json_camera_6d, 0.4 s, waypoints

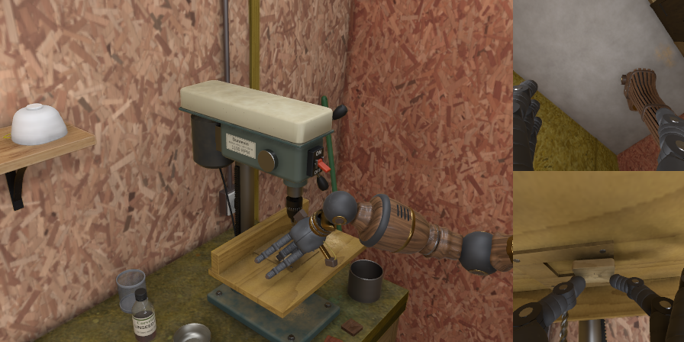R 81 209 1253, -45 54 71, -69 29 -66, 26, tips 0 -24 144, 23 95 136, 0 20 145, -23 95 136. L 304 342 -36, 0 90 43, -2 -43 90, 126, tips 0 76 145, 23 -74 147, 0 -74 147, -23 -74 147. Camera 975, 0 -90 -43
{"right": {"position": [0.081, 0.209, 1.253], "rotation": [0.568, 0.786, -0.244, -0.689, 0.292, -0.663], "gripper": 0.026, "thumb": [0.000, -0.024, 0.144], "index": [0.023, 0.095, 0.136], "middle": [0.000, 0.020, 0.145], "ring": [-0.023, 0.095, 0.136]}, "left": {"position": [0.304, 0.342, -0.036], "rotation": [-1.000, 0.009, -0.019, -0.021, -0.428, 0.904], "gripper": 0.126, "thumb": [0.000, 0.076, 0.145], "index": [0.023, -0.074, 0.147], "middle": [0.000, -0.074, 0.147], "ring": [-0.023, -0.074, 0.147]}}

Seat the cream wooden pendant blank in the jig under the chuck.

{"right": {"position": [0.098, 0.197, 1.283], "rotation": [0.596, 0.775, -0.208, -0.657, 0.322, -0.682], "gripper": 0.011, "thumb": [0.000, -0.019, 0.143], "index": [0.023, 0.096, 0.135], "middle": [0.000, 0.014, 0.143], "ring": [-0.023, 0.096, 0.135]}, "left": {"position": [0.306, 0.342, -0.037], "rotation": [-1.000, 0.009, -0.022, -0.024, -0.427, 0.904], "gripper": 0.126, "thumb": [0.000, 0.076, 0.145], "index": [0.023, -0.074, 0.147], "middle": [0.000, -0.074, 0.147], "ring": [-0.023, -0.074, 0.147]}}
